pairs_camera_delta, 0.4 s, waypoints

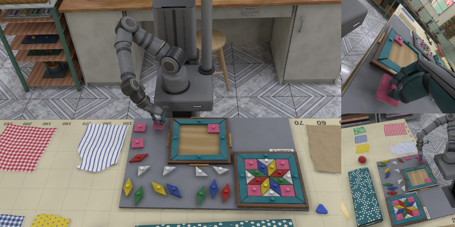R -57 37 1677, 7 71 70, 92 23 -32, 8, tips 12 29 105, 21 49 105, 5 50 105. Base. Camera 1270, -7 -70 -71

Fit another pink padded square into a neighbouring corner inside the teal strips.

position x=+84 y=-6 z=-24 rotation rx=+0.2 ry=+0.0 rz=+0.2 grip=-8 thumb thumb_x=+0 thumb_y=+5 thumb_z=-1 index index_x=-1 index_y=-3 index_z=-1 middle middle_x=+0 middle_y=-1 middle_z=+0 | base forward=+0 left=+0 turn_left=+0.0
